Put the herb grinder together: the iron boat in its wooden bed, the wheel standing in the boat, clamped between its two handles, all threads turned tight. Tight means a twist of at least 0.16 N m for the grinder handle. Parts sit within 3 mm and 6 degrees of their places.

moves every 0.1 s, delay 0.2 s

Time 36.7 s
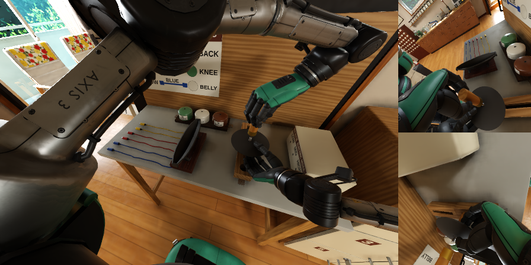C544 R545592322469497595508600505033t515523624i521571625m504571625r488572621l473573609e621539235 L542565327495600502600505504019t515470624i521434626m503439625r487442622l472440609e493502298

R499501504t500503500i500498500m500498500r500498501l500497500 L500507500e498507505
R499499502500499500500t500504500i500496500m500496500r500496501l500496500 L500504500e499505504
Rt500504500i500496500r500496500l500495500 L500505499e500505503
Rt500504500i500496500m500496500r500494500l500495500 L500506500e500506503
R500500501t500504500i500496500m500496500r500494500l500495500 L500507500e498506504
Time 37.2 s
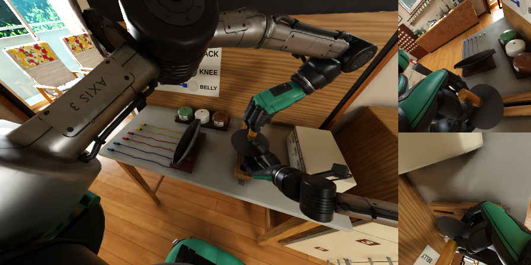C544 R544592323468498595509599505027t515526624i521567625m504568625r488568622l472569609e621538236 L542568327495600502600505504019t514471624i521435625m503439625r487442622l472440609e492506301

R500502501t500504500i500496500m500496500r500495500l500494500 L499508501498500497500
R500502501t500499500i500496500m500496500r500494500l500494500 L499509501497500495500t502480494i499513496m501504498
Ri500496501m500496501r500494500l500494500 L499507502497500496500
Ri500496500m500496500r500494500l500494500
Ri500494500m500495500r500494500l500494500
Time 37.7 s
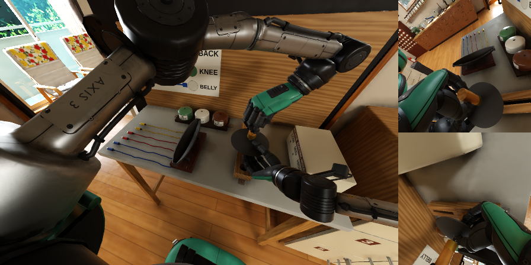C544 R544592323468498595509599505021t515525625i521561626m504561625r488559622l472560610e621538236 L542569327500600500600500504018t513471624i520435625m504441624r487442622l472440609e490506303

Ri500493500m500495500r500494500l500495500 Lm500502500
Ri500494500m500495500 L500504500
Ri500494499m500495500
R500501502i500498499m500495500
Rt501512498i499493498m500499499r500497500l500497500
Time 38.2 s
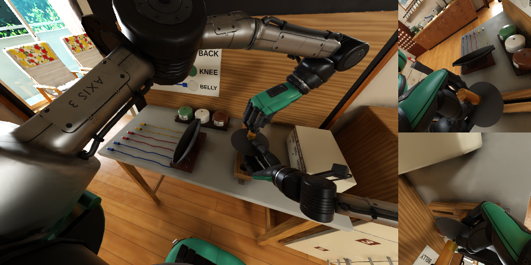C544 R544592323468498595509599505015t515525625i521555626m504555625r488551622l472553610e621538236 L542569327500600500600500504018t513470624i520434625m504440624r487442622l472440609e490506304

R500500502t501521495i499490496m500499498
Rt502527492i499488495m500498497 Lt505481494i500514496
Rt502525492i499487495m500497498r500497498
Rr500496498
L500502501
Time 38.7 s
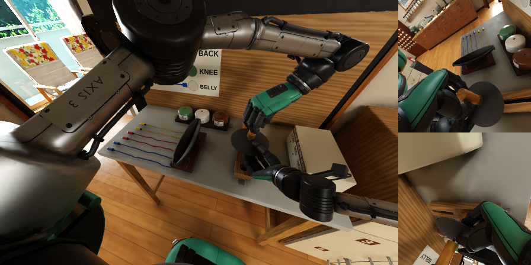C544 R544592323468498595509599505012t515527625i521554626m504553624r488549622l472550610e620539236 L542569327500600500600500504018t514470624i521434625m504440624r487442622l472440609e490506304

Ri499486494 L499499501499500500500
L498497502498500500500
L497497502497500500500
hold
hold
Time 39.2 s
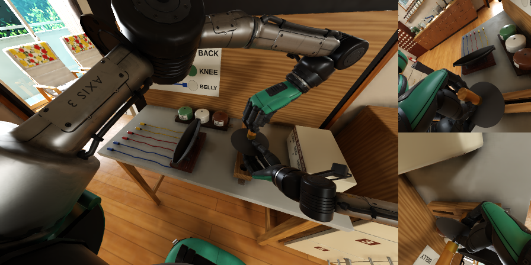C544 R544592323468498595509599505012t515527625i521553626m504553624r487549622l472550610e620538236 L541568327500600498600500504018t514470624i521434625m504440624r487442622l472440609e489506304

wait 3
L500500501
hold
L499500501
hold
Lt504481495i499516495
hold
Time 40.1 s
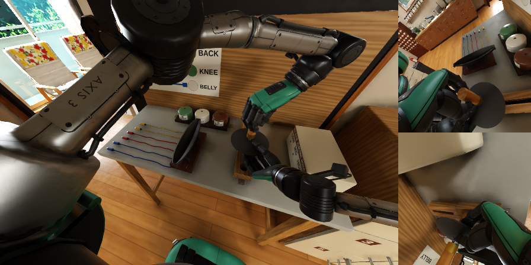C544 R544592323468498595509599505012t515527625i521554626m504553624r487549622l472550610e620538236 L541568328500600497600500504018t514470624i521434625m504440624r487442622l472440609e489506304

Rt500524492m500498499 L501500500501500501500
L502501499503500501500
L502502499e502504501
L501501500502500500500
hold
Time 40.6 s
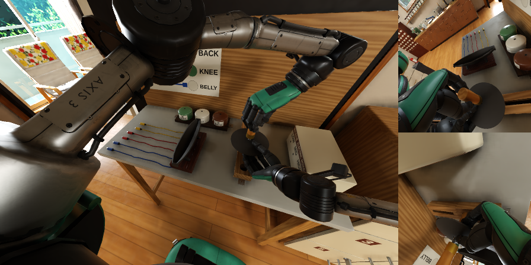C544 R544592323468498595509599505012t515527624i521553626m504553624r487549622l472550610e620538236 L541569328499600500600501504018t515470624i521434625m504440624r487442622l472440609e489507304

hold
L500500500
L500499500
L501498500
Rm500499500r501496498
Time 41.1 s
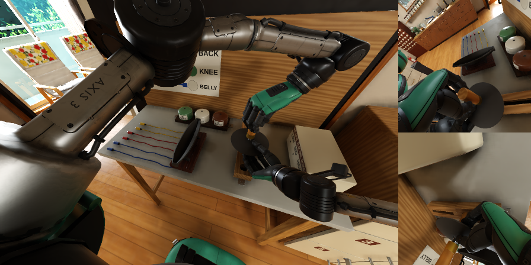C544 R544592323468498595509599505012t515527624i521553626m504553624r487549622l472550610e620538236 L541569328499600501600501504018t515470624i521434625m504440624r487442622l472440609e489507304

L500499500
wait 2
L500500500
L501501500t502481494m501501500
L501502500
L500502500
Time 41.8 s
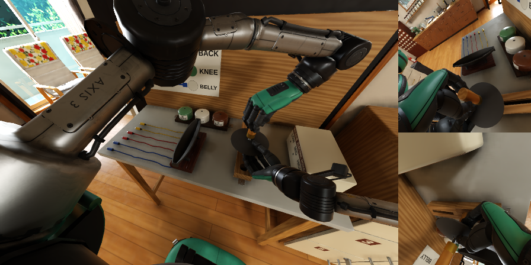C544 R544592323468498595509599505012t515527624i521553626m504553625r487549622l472550610e620538236 L542568328499600501600501504018t515470624i521434625m504440624r487442622l472440609e489507304

L499503500
L499503500
L499504501
L499504501499500500500
L499504500499500499500
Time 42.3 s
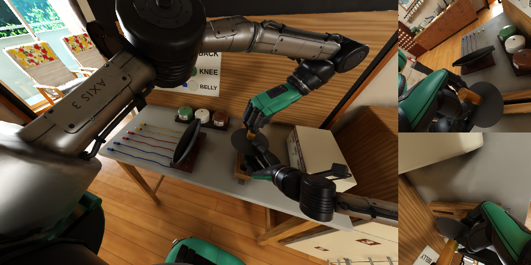C544 R544592323468498595509599505012t515527624i521554626m504553625r487549622l472550610e620538236 L542570328499600501600501504018t515470624i521434625m505440625r487442622l472440609e490508304

L499503500499500499500e498504504
Le497505504
hold
hold
hold
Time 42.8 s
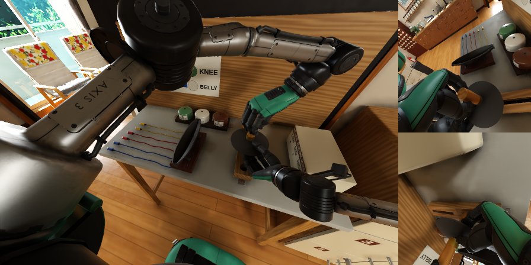C544 R544593323468498595509599505012t515527624i521554626m504553625r487549622l472550610e620539236 L541571328500600499600500504018t515470624i521434625m505440625r487442622l472440609e489510306

L500501500500507500500t503483495i499514496
L499501500500518500500t503485496m500501500e492502507
L499501500501536500500t503486496i499513496
L498501501501551500500t501486496i500512496e477478504
L498501501501560501500t501487496i500513496e471469501
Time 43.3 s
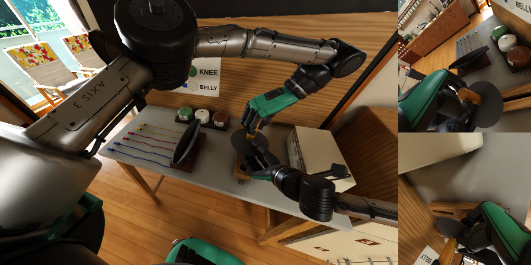C544 R544593324468498595509599505012t515527624i521554626m504553625r487549622l472550610e620539236 L541572328500600500598500479018t516470624i520433625m504440625r487442622l472440609e485509308

L498501501500562501500t500487496m500499500
L498500502500561501500t501488497
L498500503500561501500
L499500503501561501500i500512497m500501500
L499501503500561501500m500503499e444503510
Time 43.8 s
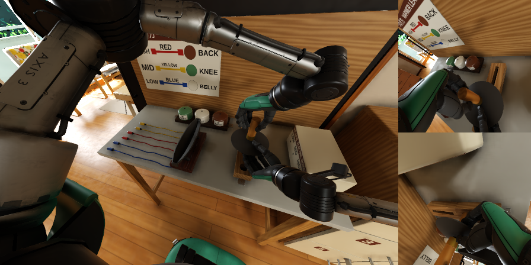C544 R544592323468498595509599505012t515527624i521554626m504553625r487549622l472550610e620538236 L540571328500600500530500405019t516470624i520433625m504439625r487442622l472440609e466498310

L500501503500561500500
L500501503500560500500
L500501502500556500500e456518504
L501501502500552500500
L502501503500548500500
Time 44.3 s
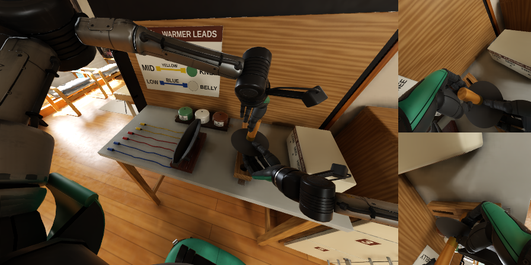C544 R544593323468498595509599505012t515527624i521554626m504553625r487549622l472550610e621539236 L540572329499600500439500421019t516470624i521433625m504440625r487442622l472440609e444503314

Rt499524492r502495498 L502502503500546500500
L501502503500544500500e495524506
L501502502499545500500
L502503501499547501500t500488497
L502503501499550501500e527528510
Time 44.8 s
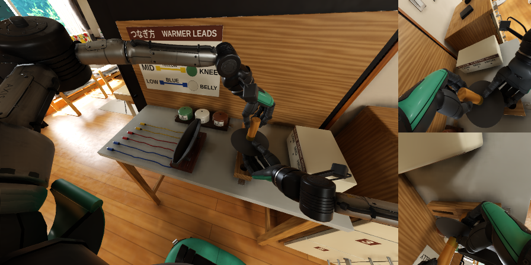C544 R544592323468498595509599505012t515527624i521554626m504553625r488549622l472550610e621539236 L541571330500600501400500500018t516470624i521433625m504440625r487442622l472440609e435515317

L502503500500555502500
L502503499500559502500
L502503498499561502500e560512500
L502503497499562502500
L501503497500562502500
